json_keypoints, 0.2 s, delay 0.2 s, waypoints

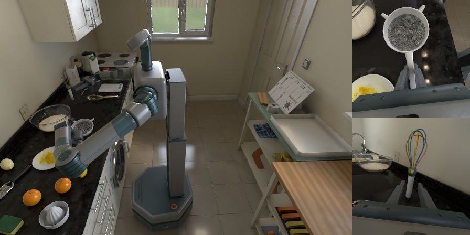R 709 -629 90, 76 63 -17, 64 -77 0, 46. L 535 61 31, -1 -50 -86, -100 1 0, 19. Base. Camera 71 1130 950, -14 -80 -58, -99 16 2
{"right": {"points": [617.9, -704.6, 111.0, 688.3, -604.2, 90.1, 730.0, -654.8, 90.1]}, "left": {"points": [536.3, 121.3, 134.9, 515.9, 61.2, 31.3, 554.4, 60.8, 31.1]}, "base": [0.0, 0.0, 0.000]}

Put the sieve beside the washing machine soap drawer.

{"right": {"points": [617.8, -704.2, 111.8, 688.2, -603.8, 90.9, 729.9, -654.4, 90.9]}, "left": {"points": [535.3, 122.3, 130.5, 511.1, 62.2, 26.9, 557.7, 61.7, 26.8]}, "base": [-0.1, -0.4, 0.000]}
